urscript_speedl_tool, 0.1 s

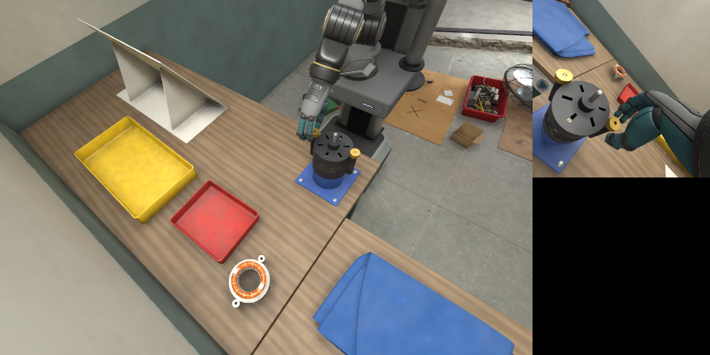R 63 467 420, 0 100 0, -62 0 -78, 28, tips 13 19 104, 20 60 105, 5 59 105. Base. Camera 1420, -8 84 53, 100 10 0

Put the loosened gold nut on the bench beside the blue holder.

speedl(in_tool([0.000, 0.000, 0.000, 0.00, 0.00, 0.00]), a=5)
rq_move(166)
set_thumb([0.000, 0.000, 0.000])
set_index([0.000, 0.000, 0.000])
set_middle([0.000, 0.000, 0.000])
set_base([0.000, 0.000, 0.00])
